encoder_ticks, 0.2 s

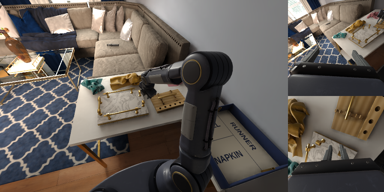R joints -18 30 -18 99 -24 37 87, 536 -215 100, 30 -5 -95, -89 -37 -26, 24. L joints 38 -9 -17 95 53 77 57, 377 443 370, 81 -41 -42, -56 -73 -38, 110. Torso joints 416. Base. Head -19 47. Camera 47 -25 669, 64 -22 -74, -33 -94 0
1841,2394,1845,3176,1772,2473,3039,24,2481,1944,1851,3127,2650,2921,2698,110,416,0,0,2048,1830,2588

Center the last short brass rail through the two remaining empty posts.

1871,2397,1808,3165,1750,2470,3110,24,2481,1944,1851,3127,2650,2921,2697,110,417,0,0,2048,1830,2588
